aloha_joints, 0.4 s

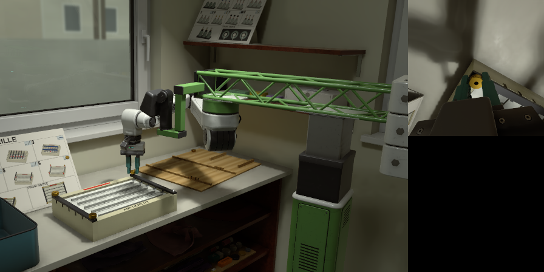R joints 45 105 -90 141 100 -79 155, 684 101 99, 0 0 -100, -87 -50 0, 24. Torso joints 264. Base. Camera -445 1355 678, 51 -82 -25, -84 -54 3
[0.793, 1.830, -1.563, 2.462, 1.739, -1.378, 2.704, 0.25, 0.264, 0.000, 0.000, 0.000]

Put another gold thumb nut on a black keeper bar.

[0.793, 1.829, -1.564, 2.462, 1.738, -1.378, 2.703, 0.41, 0.264, 0.000, 0.000, 0.000]
